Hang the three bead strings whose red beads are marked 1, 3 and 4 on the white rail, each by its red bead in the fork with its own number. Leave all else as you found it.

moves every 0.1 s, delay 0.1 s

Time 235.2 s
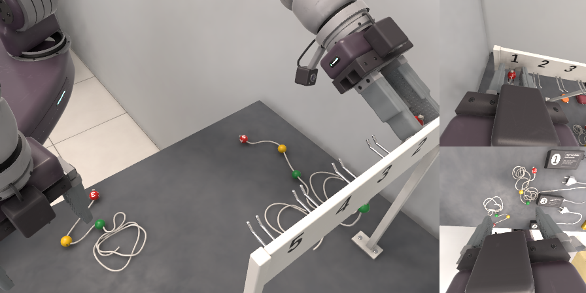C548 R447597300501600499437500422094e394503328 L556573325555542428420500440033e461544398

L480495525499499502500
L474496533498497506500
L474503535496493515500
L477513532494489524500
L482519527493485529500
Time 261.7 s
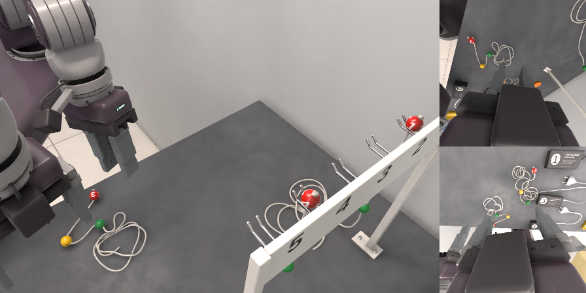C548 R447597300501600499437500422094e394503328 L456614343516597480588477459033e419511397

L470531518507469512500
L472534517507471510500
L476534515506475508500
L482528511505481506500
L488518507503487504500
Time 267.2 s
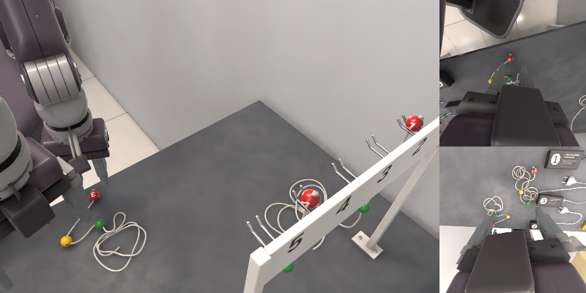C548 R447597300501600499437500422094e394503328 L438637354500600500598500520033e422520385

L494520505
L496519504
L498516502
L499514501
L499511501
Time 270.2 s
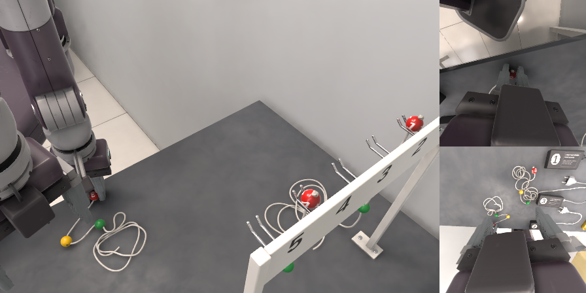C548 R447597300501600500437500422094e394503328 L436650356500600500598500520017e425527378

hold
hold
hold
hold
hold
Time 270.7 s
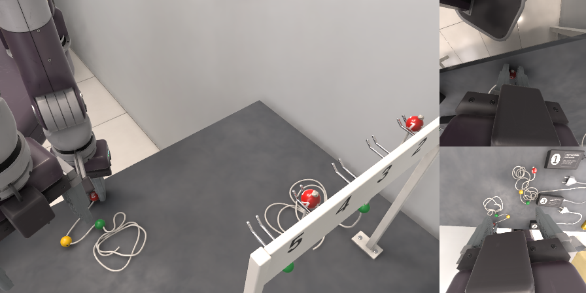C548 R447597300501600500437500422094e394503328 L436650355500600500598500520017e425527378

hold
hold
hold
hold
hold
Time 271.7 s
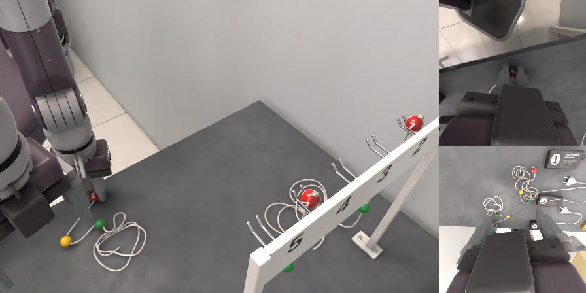C548 R447597300501600500437500422094e394503328 L436650355500600500598500520017e425527378

hold
hold
L499490501
L500479501
R499499501 L502471499498504499500
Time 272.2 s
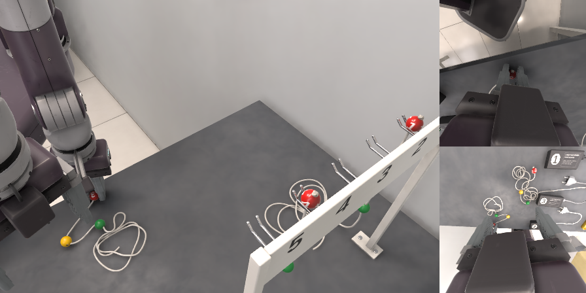C548 R447597300501600500437500422094e394503328 L436648355500600500598500520017e424526379

L505468498497509497500
L511468494496517495500
L517469491494524493500
L521469488493529491500
L522470488494531489500
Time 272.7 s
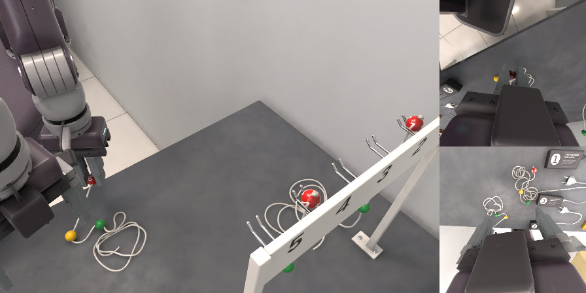C548 R446597300501600500437500422094e394503328 L440633353506600493600494497017e420516389

L522470488495532487500
L521470488495531486500
L522470487495530485500
L522470487496530485500
L522469487498530483500
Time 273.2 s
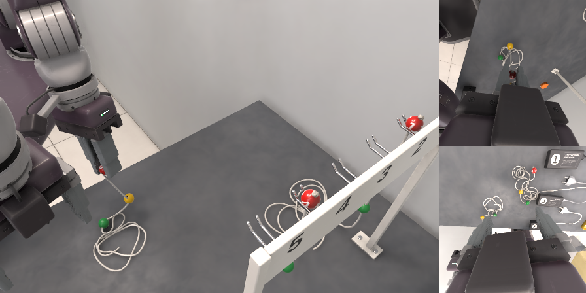C548 R446597300501600500437500422094e394503328 L453616345520594474576468443017e417509400

L522469488498529482500
L522469488499529481500
L523469488500528480500
L524469487501527479500
L527469487501526478500
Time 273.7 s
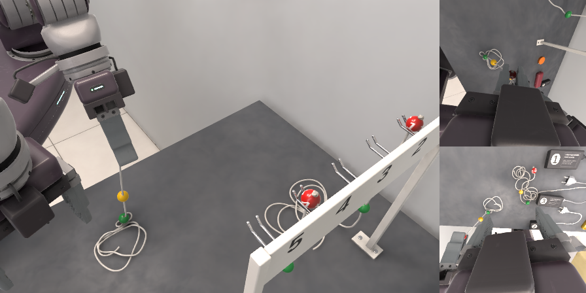C548 R446597300501600499437500422094e394503328 L463601338531586459529451418017e415507405

L530469487501526477500
L533469487502525476500
L536471487503523476500
L537473488503520477500
L538475489503518479500
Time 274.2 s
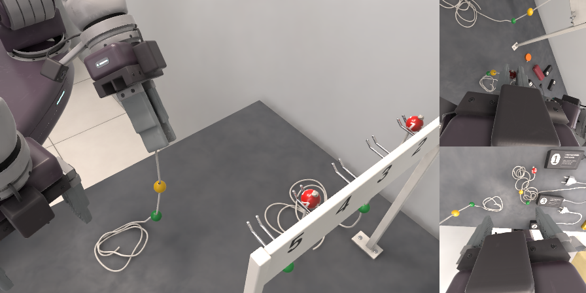C548 R446597300501600499437500422094e394503328 L482585330542571444465455418017e418509407

L539477489503516480500
L540480489503514482500
L541482489503512483500
L542483490503510483500
L542484490503509484500
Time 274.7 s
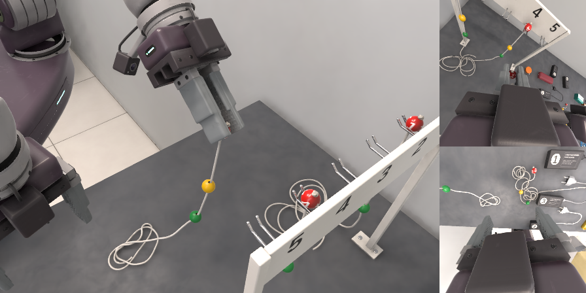C548 R447597300501600499437500422094e394503328 L503574323547560436434476429017e427517403

L541484491503509485500
L538485491503509485500
L530488493502507487500
L521491495501504491500
L510495498501502495500
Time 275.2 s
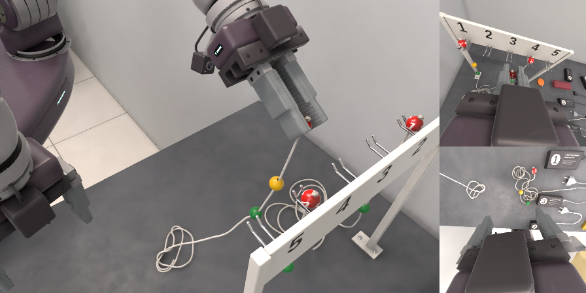C548 R447597300501600499437500422094e394503328 L522567318551551431421497439017e438526398

hold
hold
L499499501
hold
hold
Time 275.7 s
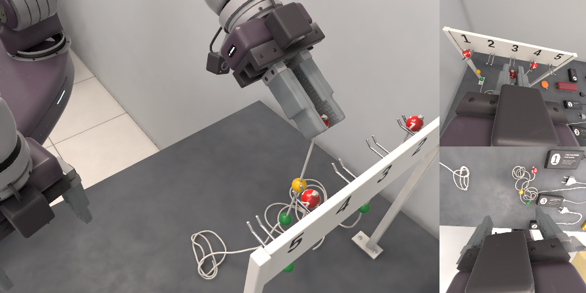C548 R447597300501600499437500422094e394503328 L524567317552550431420500440017e439526398

hold
hold
hold
hold
hold
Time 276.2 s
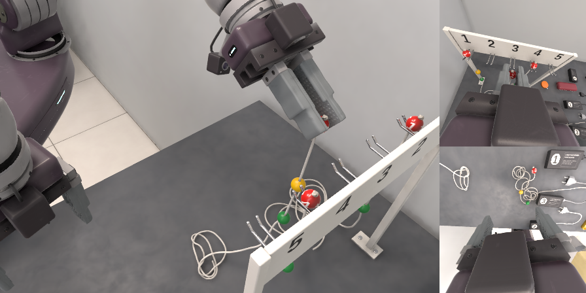C548 R447597300501600499437500422094e394503328 L524567317552550431420500440017e439526398

hold
hold
hold
hold
hold
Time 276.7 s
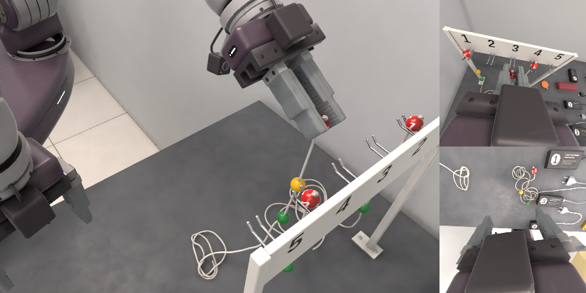C548 R447597300501600499437500422094e394503328 L524567317552550431420500440017e439526398

hold
hold
hold
hold
hold
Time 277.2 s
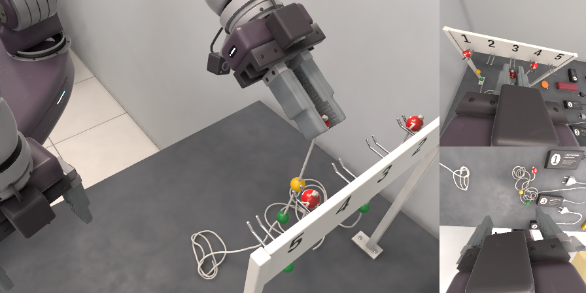C548 R447597300501600499437500422094e394503328 L524567317552550431420500440017e439526398

hold
hold
hold
hold
hold
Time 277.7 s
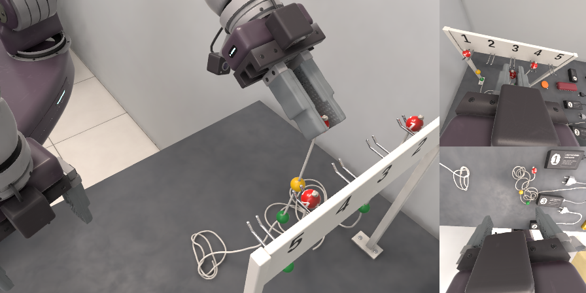C548 R447597300501600499437500422094e394503328 L524567317552550431420500440017e439526398

hold
hold
hold
hold
hold
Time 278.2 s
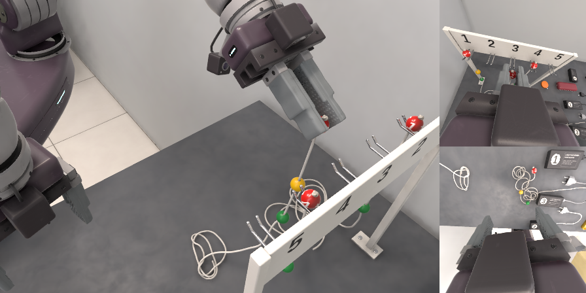C548 R447597300501600499437500422094e394503328 L524567317552550431420500440017e439526398

hold
hold
hold
hold
hold
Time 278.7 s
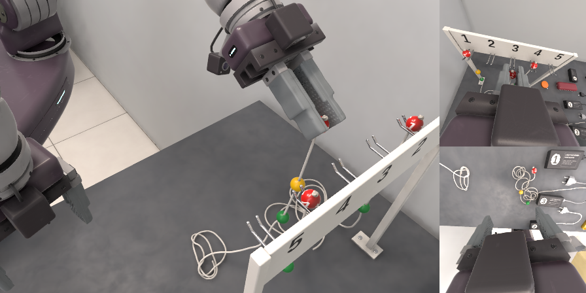C548 R447597300501600499437500422094e394503328 L524567317552550431420500440017e439526398

hold
hold
hold
hold
hold
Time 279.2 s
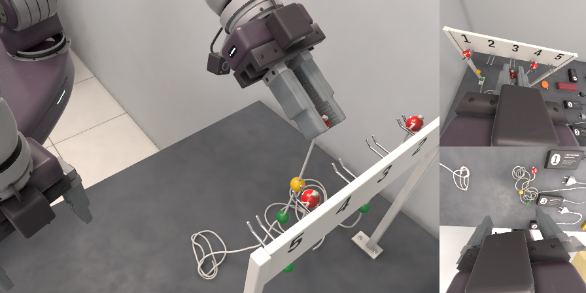C548 R447597300501600499437500422094e394503328 L524567317552550431420500440017e439526398

hold
hold
L503501495
L507503489
L510504486
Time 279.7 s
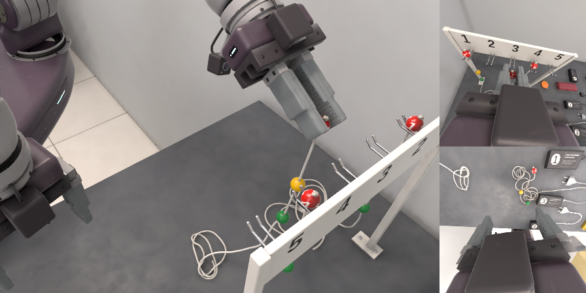C548 R447597300501600499437500422094e394503328 L525567317552550431420500440017e440527397

L510503487499499499500
L509503488
L508502489
L507503491
L505505493
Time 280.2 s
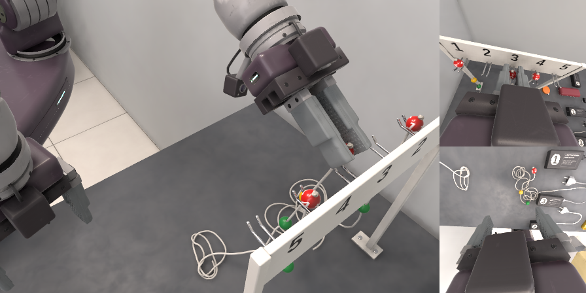C548 R447597300501600499437500422094e394503328 L531570309552550431420500440017e446532391

L502507496
L500507499
L499505501
hold
hold
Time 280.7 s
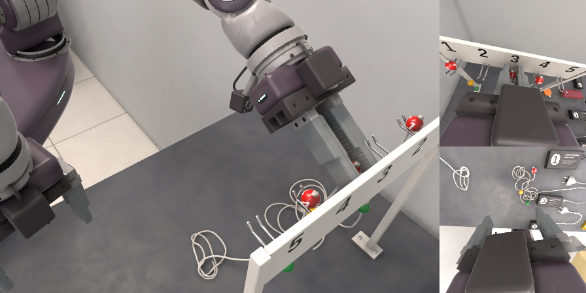C548 R447597300501600499437500422094e394503328 L532573307553550431420500440017e447535390

hold
hold
hold
L499498502
hold
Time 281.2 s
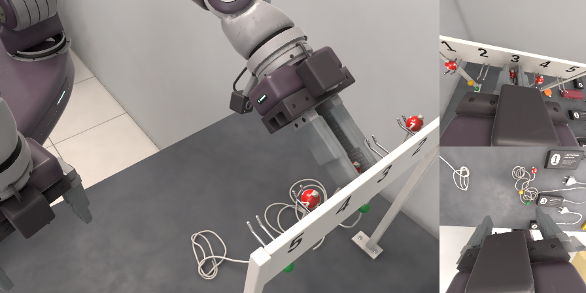C548 R447597300501600500437500422094e394503328 L532573307553550431420500440017e447535390

hold
hold
hold
hold
hold
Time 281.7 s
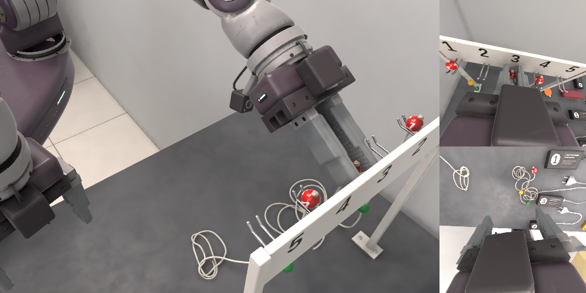C548 R447597300501600500437500422094e394503328 L532573307553550431420500440017e447534390

hold
hold
hold
hold
hold
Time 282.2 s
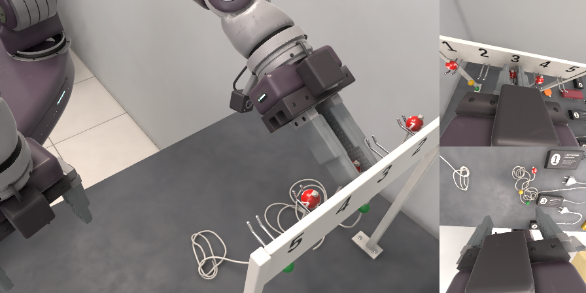C548 R447597300501600500437500422094e394503328 L532573307553550431420500440017e447534390

hold
hold
hold
hold
hold
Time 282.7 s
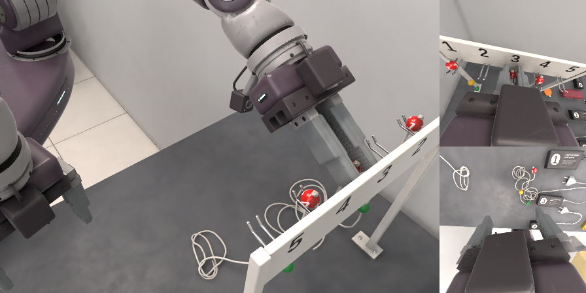C548 R447597300501600500437500422094e394503328 L532573307553550431420500440017e447534390

hold
hold
hold
hold
hold
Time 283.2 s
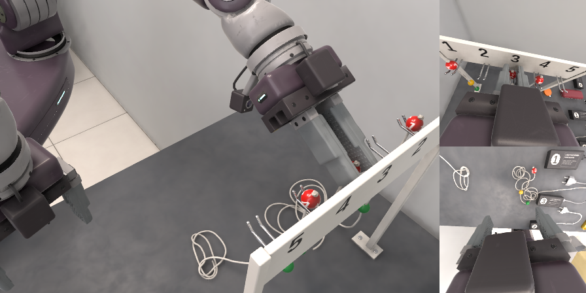C548 R447597300501600500437500422094e394503328 L532573307553550431420500440017e447534390

hold
hold
hold
L499499501500500500516
hold
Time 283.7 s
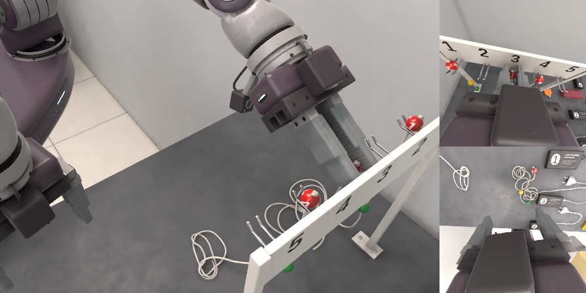C548 R447597300501600500437500422094e394503328 L532573307553550431420500440017e447534390

hold
hold
hold
L494498507
L488497515500500500540
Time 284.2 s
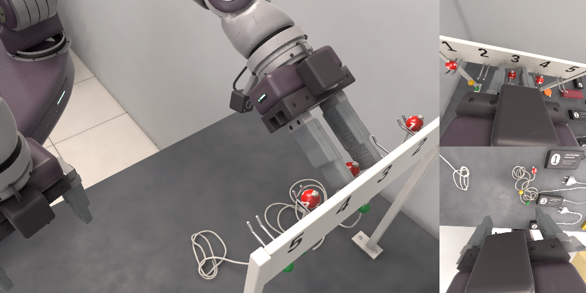C548 R447597300501600500437500422094e394503328 L532573307553550431420500440033e447534390

L480494525500500500540
L474494533500501500540
L472494536500501500540
L473495535500500500540
L478496528500500501540
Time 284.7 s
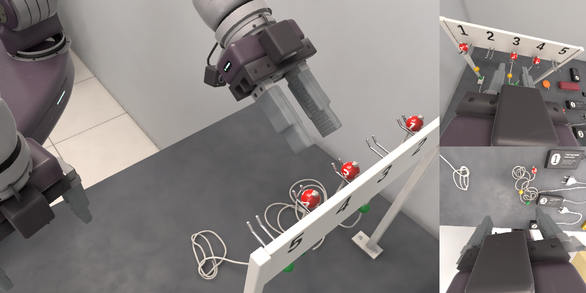C548 R446597300501600500437500422094e394503328 L522571320553549430420500440033e436528400

L484497521501500501537
L491498512
hold
hold
L499500501
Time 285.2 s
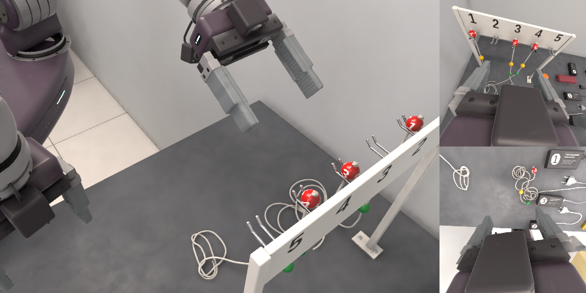C548 R447597300501600500437500422094e394503328 L515570329552550431420500440094e429525407

hold
hold
hold
hold
hold
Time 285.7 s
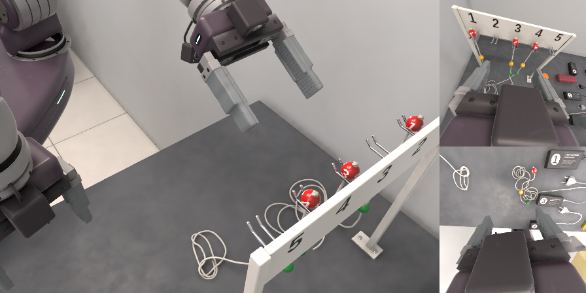C548 R447597300501600499437500422094e394503328 L515570329552550431420500440094e429525407

hold
hold
hold
hold
hold
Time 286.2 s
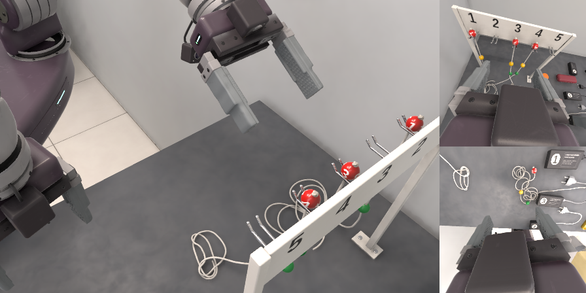C548 R447597300501600499437500422094e394503328 L515570329552550431420500440094e429525407

hold
hold
hold
hold
hold
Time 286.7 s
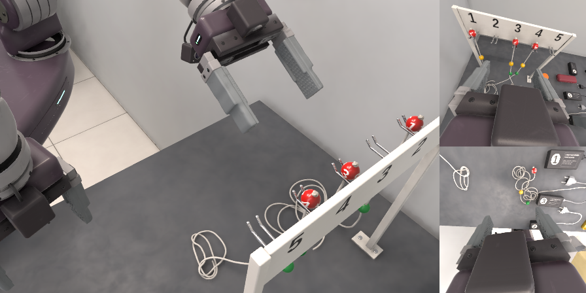C548 R447597300501600499437500422094e394503328 L515570329552550431420500440094e429525407

hold
hold
hold
hold
hold
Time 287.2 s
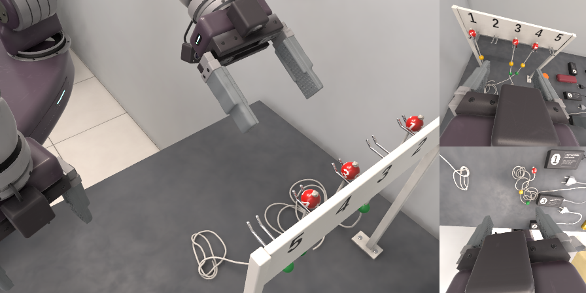C548 R447597300501600499437500422094e394503328 L515570329552550431420500440094e429525407

hold
hold
hold
hold
hold
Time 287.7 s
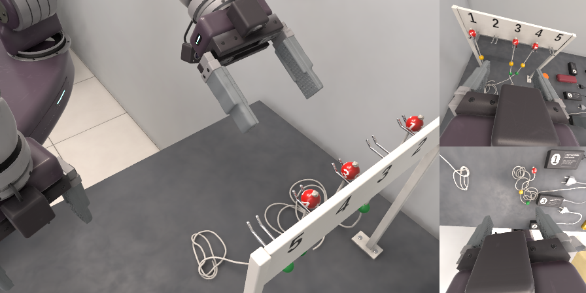C548 R447597300501600499437500422094e394503328 L515570329552550431420500440094e429525407

hold
hold
hold
hold
hold
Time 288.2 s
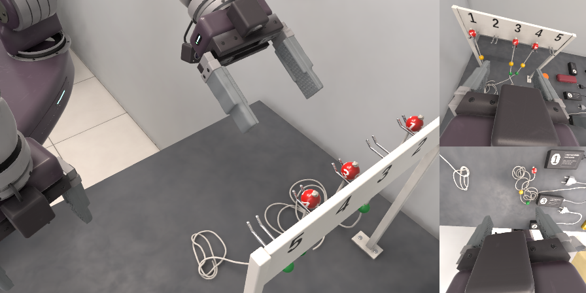C548 R447597300501600499437500422094e394503328 L515570329552550431420500440094e429525407

hold
hold
hold
hold
hold
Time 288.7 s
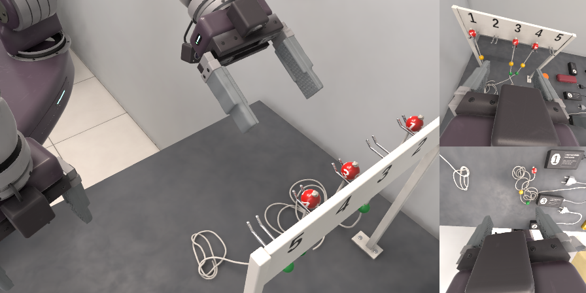C548 R447597300501600499437500422094e394503328 L515570329552550431420500440094e429525407

hold
hold
hold
hold
hold
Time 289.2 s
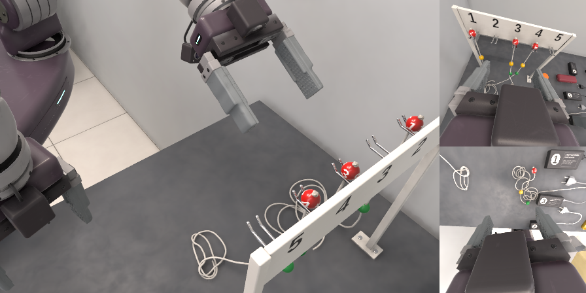C548 R447597300501600499437500422094e394503328 L515570329552550431420500440094e429525407

hold
hold
hold
hold
hold
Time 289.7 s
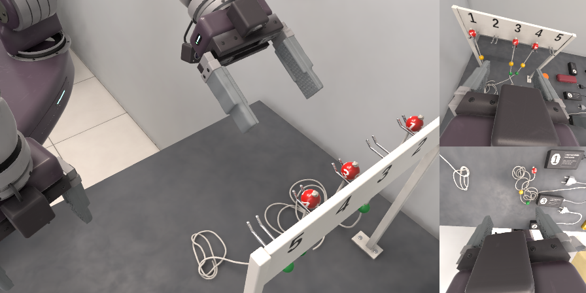C548 R447597300501600499437500422094e394503328 L515570329552550431420500440094e429525407

hold
hold
hold
hold
hold
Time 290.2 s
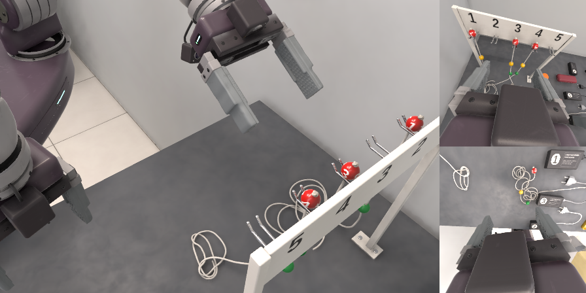C548 R447597300501600499437500422094e394503328 L515570329552550431420500440094e429525407

hold
hold
hold
hold
hold
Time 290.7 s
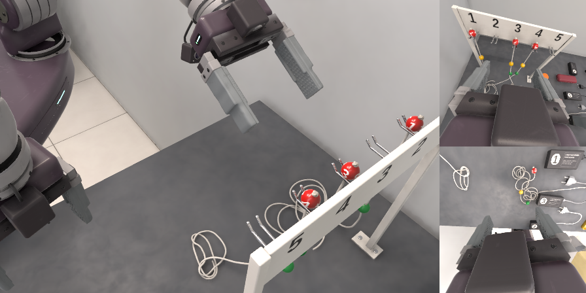C548 R447597300501600499437500422094e394503328 L515570329552550431420500440094e429525407

done
